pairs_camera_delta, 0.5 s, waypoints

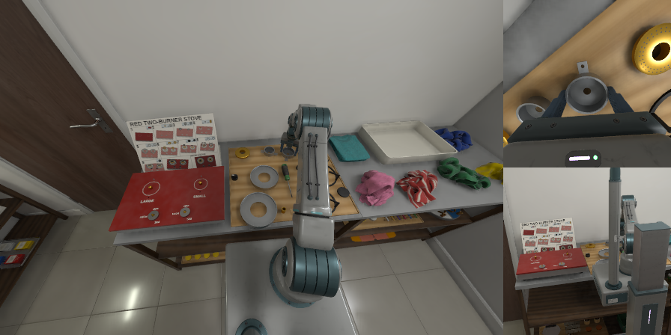R 224 -95 1017, -1 63 78, 92 32 -25, 75. Base. Camera 759, 0 -63 -78

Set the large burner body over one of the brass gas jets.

position x=-27 y=-29 z=-53 rotation rx=-0.3 ry=+0.3 rz=+0.0 grip=-10 | base forward=+0 left=+0 turn_left=+0.0
